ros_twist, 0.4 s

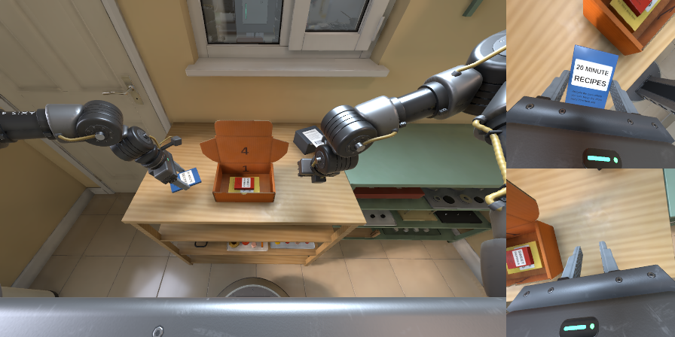R 501 -196 121, 46 0 -89, -1 -100 0, 32. L 497 256 101, 15 -31 -94, -89 -45 0, 74. Base. Head 0 50. Camera 127 1 597, 64 0 -77, 0 -100 0

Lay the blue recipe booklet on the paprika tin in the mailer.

right_twist: {linear: {x: 0.000, y: 0.000, z: 0.000}, angular: {x: 0.00, y: 0.00, z: 0.00}}
right_gripper: {position: 0.032}
left_twist: {linear: {x: 0.024, y: -0.256, z: 0.009}, angular: {x: 0.00, y: 0.00, z: -0.72}}
left_gripper: {position: 0.071}
cmd_vel: {linear: {x: 0.000, y: 0.000}, angular: {z: 0.000}}
head: {pan: 0.00, tilt: 0.00}
